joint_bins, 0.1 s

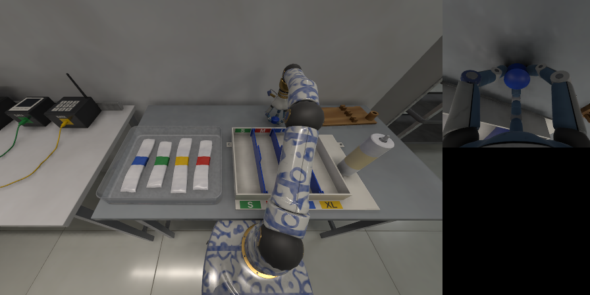R joints 16 51 6 50 -4 80 78, 648 -148 22, -1 0 -100, 0 -100 0, 37, tips 0 -25 146, 23 15 146, -23 13 145. Torso joints 463. Base. Head 0 52. Camera 16 151 569, 62 0 -78, 0 -100 0

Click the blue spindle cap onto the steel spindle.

128 125 128 121 129 136 127 40 128 128 128 128 128 128 128 128 128 128 128 128 128 128 128
